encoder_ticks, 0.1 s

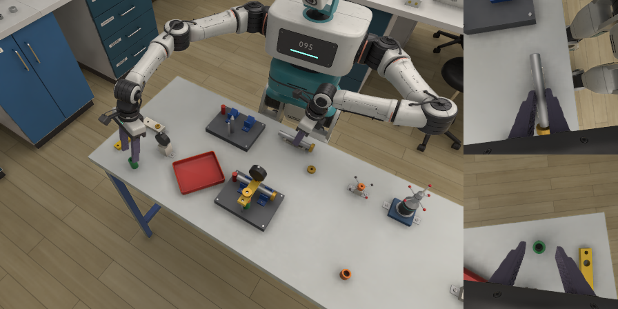R joints 95 38 -99 46 -90 76 -151, 669 -418 77, 24 -9 -97, -35 -94 0, 58. L joints 97 40 -102 132 -91 71 -3, 305 83 32, -2 -17 -99, -100 9 0, 19. Torso joints 335. Base. Camera 1066 189 959, -51 -26 -82, -46 89 0
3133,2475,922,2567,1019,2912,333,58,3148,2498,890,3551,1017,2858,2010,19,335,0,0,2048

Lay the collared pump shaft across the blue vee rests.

3132,2475,922,2566,1019,2912,332,58,3152,2498,895,3551,1023,2861,2011,0,335,0,0,2048
